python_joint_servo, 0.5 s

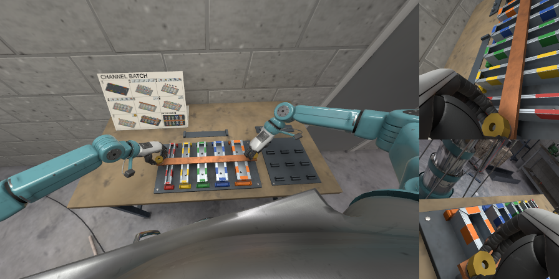R joints 56 63 -82 92 113 -62 -94, 356 -294 76, -1 0 -100, -28 96 0, 25, tips 14 25 124, 22 67 125, 4 65 125. L joints 56 44 -81 98 64 -40 -6, 444 124 77, 0 0 -100, -50 87 0, 26, tips 15 -24 124, 20 -66 125, 4 -64 126. Torso joints 399. Base. Head -15 55. Camera 110 -19 638, 55 -15 -82, -26 -97 0
right.servo_j([0.980, 1.099, -1.432, 1.601, 1.968, -1.075, -1.637])
right.gripper.move(0.025)
right.move_thumb(0.014, 0.025, 0.124)
right.move_index(0.022, 0.067, 0.125)
right.move_middle(0.004, 0.065, 0.125)
left.servo_j([0.970, 0.764, -1.409, 1.716, 1.114, -0.700, -0.109])
left.gripper.move(0.026)
left.move_thumb(0.015, -0.024, 0.124)
left.move_index(0.020, -0.066, 0.125)
left.move_middle(0.004, -0.064, 0.126)
torso.move(0.399)
base.move(0.000, 0.000, 0.000)
head.move(-0.261, 0.961)

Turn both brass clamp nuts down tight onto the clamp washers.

right.servo_j([0.949, 1.143, -1.421, 1.652, 1.964, -0.966, -1.517])
right.gripper.move(0.011)
right.move_thumb(0.020, 0.058, 0.112)
right.move_index(0.020, 0.045, 0.117)
right.move_middle(0.005, 0.056, 0.122)
left.servo_j([1.008, 0.755, -1.438, 1.661, 1.295, -0.697, -0.350])
left.gripper.move(0.012)
left.move_thumb(0.018, -0.054, 0.114)
left.move_index(0.020, -0.046, 0.118)
left.move_middle(0.005, -0.053, 0.121)
